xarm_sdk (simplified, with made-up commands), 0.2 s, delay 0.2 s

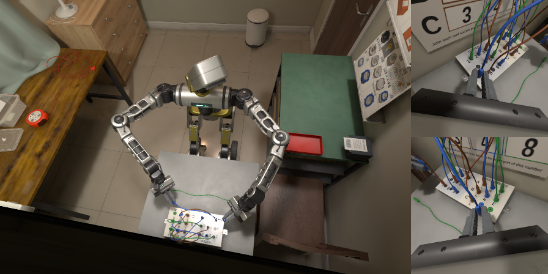R 607 -85 128, 58 50 -65, 66 -75 0, 11. L 655 195 129, 49 -58 -65, -77 -64 0, 11. Base. Camera 797 219 1265, -44 -15 -88, -16 98 -9
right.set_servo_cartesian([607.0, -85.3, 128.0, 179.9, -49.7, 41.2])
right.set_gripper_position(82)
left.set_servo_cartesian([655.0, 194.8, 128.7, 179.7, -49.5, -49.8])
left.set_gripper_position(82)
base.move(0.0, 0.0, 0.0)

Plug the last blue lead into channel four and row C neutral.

right.set_servo_cartesian([644.5, -52.0, 90.1, 179.9, -50.0, 41.2])
right.set_gripper_position(0)
left.set_servo_cartesian([688.9, 152.8, 88.7, 180.2, -49.8, -49.9])
left.set_gripper_position(0)
